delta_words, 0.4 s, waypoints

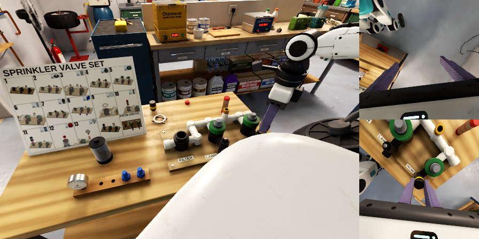R 288 381 393, 0 100 0, 58 0 81, 28. L -494 149 -244, 0 100 0, -64 0 -77, 128. Base. Head -50 42. Camera 487, 0 67 74, 100 0 0

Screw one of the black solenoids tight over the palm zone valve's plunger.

R right 1 down 1 tipaway 0 open 11 L right 0 B500500500 E501500
